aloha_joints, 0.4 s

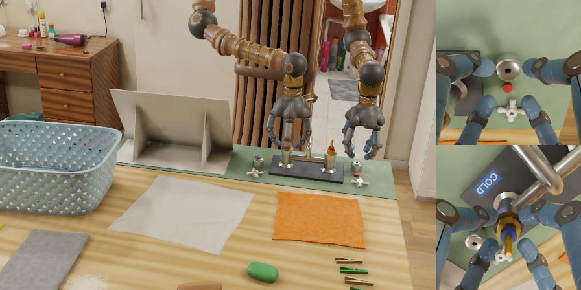R joints -2 37 -74 74 35 -86 62, 520 191 101, 0 0 -100, 99 14 0, 42, tips 0 -31 179, 31 0 179, 0 31 179, -31 0 179. L joints -50 -17 62 104 15 -96 -48, 445 433 79, 0 0 -100, -79 61 0, 53, tips 0 37 178, 36 0 178, 0 -36 179, -37 0 179. Torso joints 620. Base. Camera 2168 461 899, -85 -27 -44, -32 95 2
[-0.867, -0.294, 1.087, 1.810, 0.262, -1.667, -0.834, 0.27, 0.000, 0.037, 0.178, 0.036, 0.000, 0.178, 0.000, -0.036, 0.179, -0.037, 0.000, 0.179, -0.041, 0.646, -1.299, 1.290, 0.619, -1.499, 1.089, 0.22, 0.000, -0.031, 0.179, 0.031, 0.000, 0.179, 0.000, 0.031, 0.179, -0.031, 0.000, 0.179, 0.620, 0.000, 0.000, 0.000]

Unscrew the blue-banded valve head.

[-0.867, -0.294, 1.087, 1.810, 0.262, -1.667, -0.834, 0.28, 0.000, 0.037, 0.178, 0.037, 0.000, 0.178, 0.000, -0.037, 0.179, -0.037, 0.000, 0.179, -0.042, 0.648, -1.302, 1.289, 0.621, -1.499, 1.080, 0.17, 0.000, -0.027, 0.179, 0.026, 0.000, 0.179, 0.000, 0.026, 0.179, -0.026, 0.000, 0.179, 0.620, 0.000, 0.000, 0.000]
